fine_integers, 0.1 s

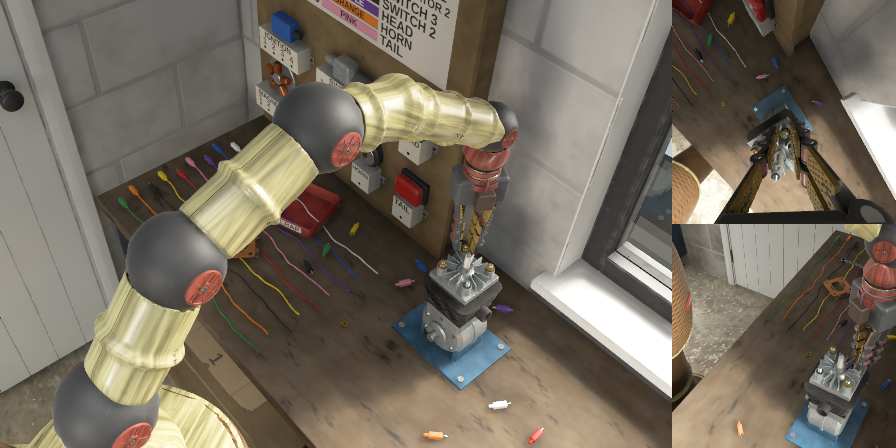R 656 -354 256, 1 1 -100, 47 -88 -1, 19. Base. Camera -320 -410 1306, 65 21 -73, 32 -95 2
65606,-35394,25633,-30404,-7557,-124,1927,0,0,0

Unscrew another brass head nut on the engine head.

65622,-35419,25618,-30402,-7556,-121,28,12,-2,0
